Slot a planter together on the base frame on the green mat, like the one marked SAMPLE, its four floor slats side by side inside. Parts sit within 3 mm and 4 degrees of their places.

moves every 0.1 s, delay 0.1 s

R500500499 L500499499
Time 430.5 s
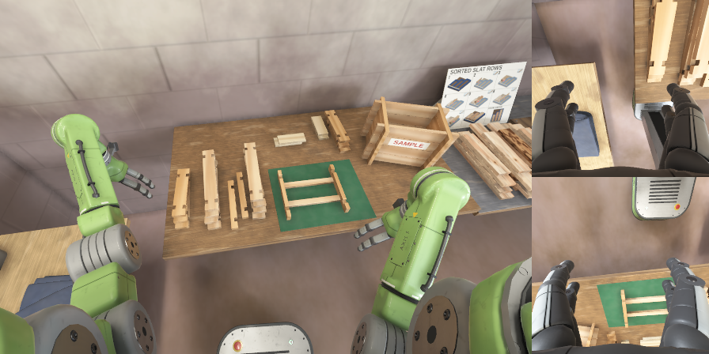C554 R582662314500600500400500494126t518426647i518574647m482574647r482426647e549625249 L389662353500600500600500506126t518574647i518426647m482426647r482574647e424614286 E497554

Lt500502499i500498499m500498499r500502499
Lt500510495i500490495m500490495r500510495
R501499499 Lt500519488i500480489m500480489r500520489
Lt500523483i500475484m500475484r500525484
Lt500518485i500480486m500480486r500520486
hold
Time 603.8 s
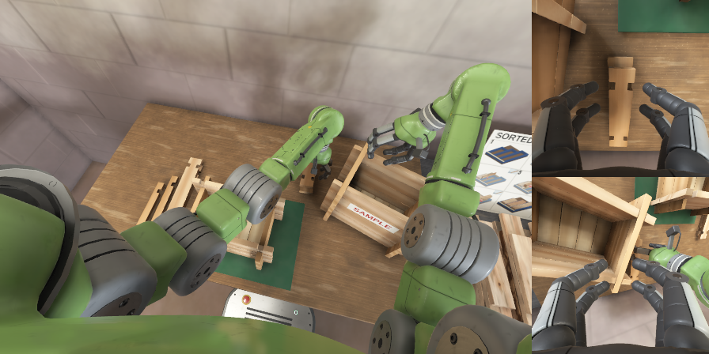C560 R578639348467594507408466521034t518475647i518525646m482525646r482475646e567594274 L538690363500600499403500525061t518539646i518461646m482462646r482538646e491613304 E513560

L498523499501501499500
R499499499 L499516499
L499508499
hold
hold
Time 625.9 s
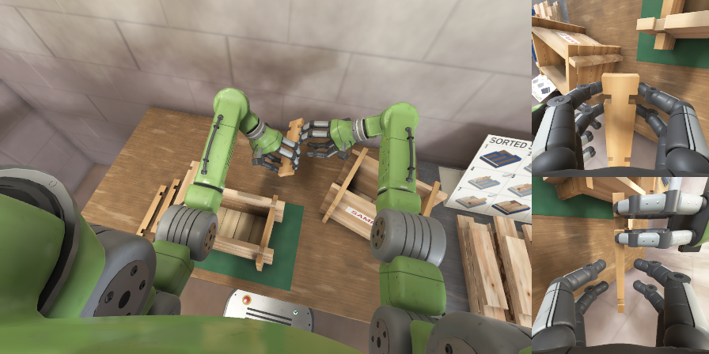C560 R530651365421559518442419513038t518473647i518527646m482527646r482473646e561609279 L514657351557581487421559518044t518529646i518470646m482470646r482530646e461618285 E513560

hold
R491506500t500505500i500496500m500496500r500503500
R483512502m500495500r500504500
R480514502499499500500t500505500i500496500
R484510502t500505500i500496500m500495500r500504500 L500499499
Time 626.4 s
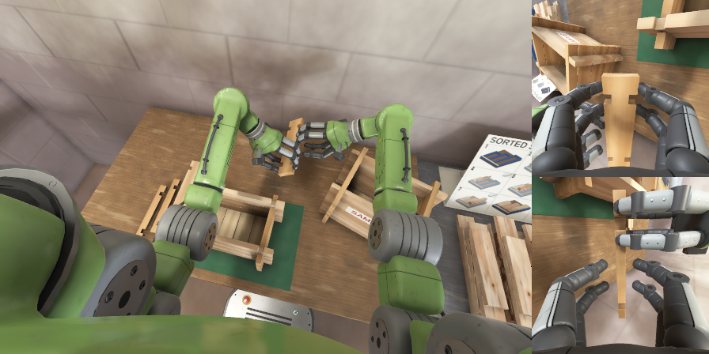C560 R527653366421559518442419513032t518476647i518525646m482525646r482475646e560610279 L514657351557581487421559518044t518529646i518470646m482470646r482530646e460618284 E513560

R491506501t500505500i500496500m500495500r500504500
Rt500505500i500496500m500495500r500504500
R500499499t500505500i500496500m500495500r500504500
R500499498t500505500i500496500m500495500r500504500
Rt500505500i500496500m500495500r500504500
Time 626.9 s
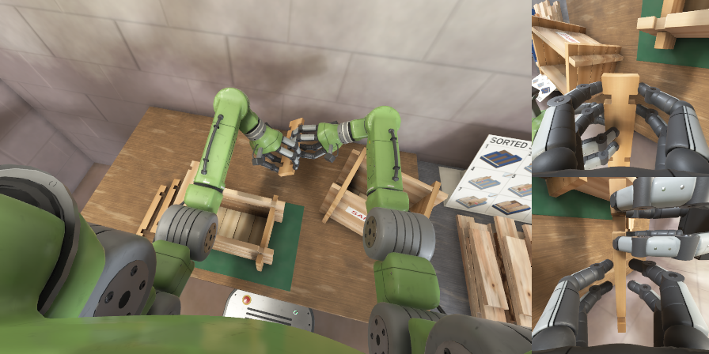C560 R522656367421559517442419513020t518483647i518519646m482518646r482480646e558611280 L515657351557581487421559517044t518529646i518470646m482470646r482530646e461618284 E513560

Rt500505500i500496500m500495500r500504500
Rt500501500i500496501m500499500r500504501
Rt500500499i500496500r500504500
Ri500499500m500500499r500504500 Lt500489497i500517495m500517495r500482495
Rt500503499i500498499m500498499r500501499 Lt500496499i500506499m500506499r500494499
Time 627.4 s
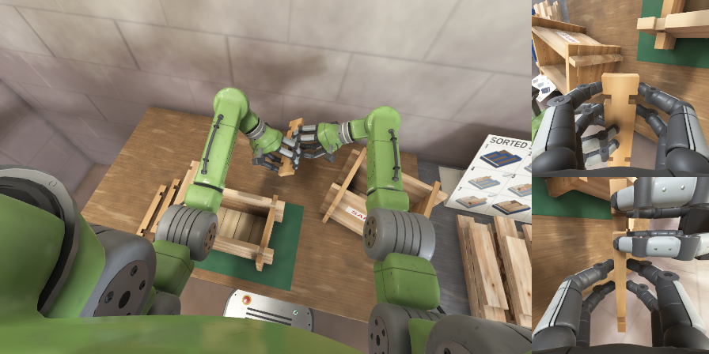C560 R522656367421559517442419513013t518486647i518515647m482515647r482486647e558611280 L514657351557581487421559517044t518529646i518470646m482470646r482530646e461618284 E513560

Rt500515494i500480491m500480491r500518492 L499498499t500501500i500499500m500499500r500501500
Rt500527486i500464479m500464479r500534480 Lt500501500i500499500m500499500r500501500
Rt500534479i500455467m500455468r500544468 Lt500502500i500498500m500498500r500502500
Rr500543469 L498497499t500502500i500498500m500498500r500502500
Rm500457469 L494493500t500506500i500494500m500495500r500506500
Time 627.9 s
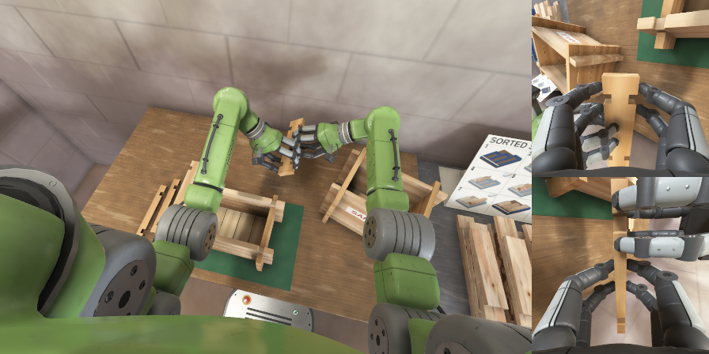C560 R522656367421559517442419513008t518489646i518513646m482512646r482488646e558611281 L514656351557581488421559518049t518532646i518467646m482467647r482532647e460618284 E513560

Rt500532480 L488487501t500506500m500494500r500506500
R499499497 L482484503500500501500
R496499490499501497500 L472490505500500503500
R492499480498501492500 L462501507501500506500
R485499464497500484500 L454512508502500508500
